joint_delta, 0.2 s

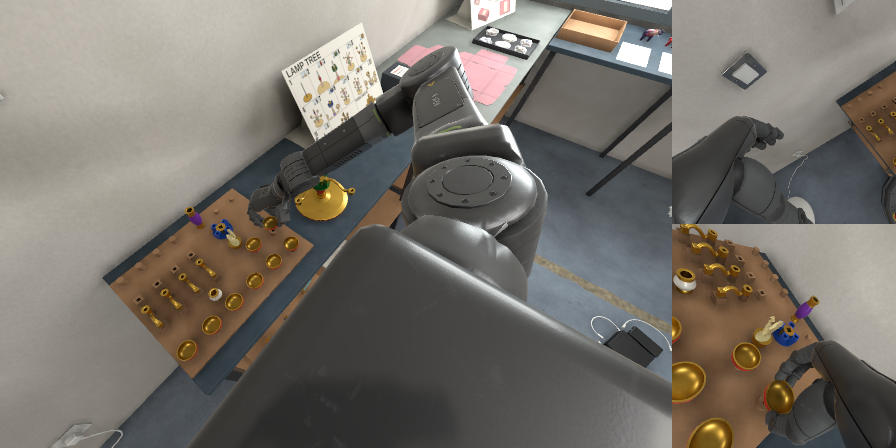R joints 67 66 -107 103 41 -23 41, 421 -294 67, 0 0 -100, 89 46 0, 35, tips 15 21 124, 24 70 126, 7 71 125, -10 40 60, -21 40 55. L joints 101 44 -58 94 83 -115 46, 445 242 541, -26 0 -97, -97 0 26, 96, tips 15 12 123, 21 -106 124, 4 -106 125, -13 -107 122, -28 -104 102. Torso joints 382. Base. Head -55 57. Camera 33 -58 701, 31 -45 -84, -82 -58 0

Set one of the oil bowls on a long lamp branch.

R530516493525536482474485t501519496i499490498m500491497r500501497l500501498 B500500500
